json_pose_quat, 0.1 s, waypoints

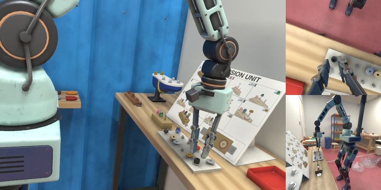R 482 50 67, 1 1 -100, -58 81 0, 23. Base. Camera 84 -463 372, 36 90 -27, 93 -33 12
{"arm": {"position": [0.482, 0.050, 0.067], "rotation": [0.007, -0.306, 0.952, 0.002], "gripper": 0.023}, "base": [0.000, 0.000, 0.000]}

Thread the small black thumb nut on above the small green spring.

{"arm": {"position": [0.482, 0.051, 0.063], "rotation": [0.008, -0.304, 0.953, 0.000]}}
